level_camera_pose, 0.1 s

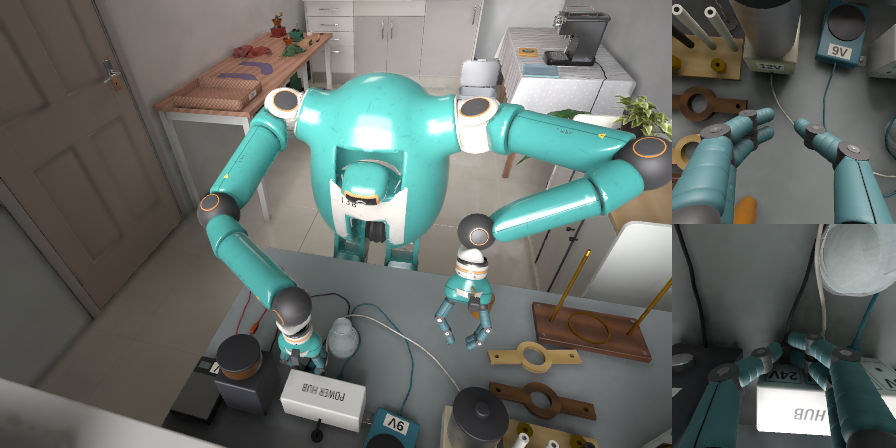R -109 785 428, 0 100 3, 99 1 -13, 5, tips 0 -10 144, 12 12 146, -12 12 147. L 226 700 437, -9 90 -43, -97 1 24, 21, tips 0 20 146, 12 -18 147, -12 -18 147. Base. Camera 828, -3 65 76, 100 5 0
R473696357500600503599501487005t500500500i500500500m500500500 L557675359491590457403501524021t500500500i500500500m500500500 B500500500

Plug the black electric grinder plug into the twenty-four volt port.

R472696355500600502599500487000t500527483i500479491m500476488 L557675359491590458403501524021i500499500
